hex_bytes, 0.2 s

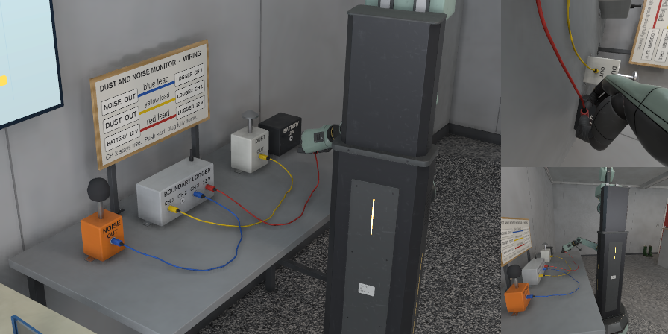R 229 1048 2382, 9 57 82, -100 8 5, 3, tips 22 40 128, 24 70 131, 8 54 75, -13 52 67. Base. Camera 1120, 0 42 91, 100 0 0

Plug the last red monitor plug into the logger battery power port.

75A8388846C17DE6E2FFF800800800800800800800800800800800800800800800
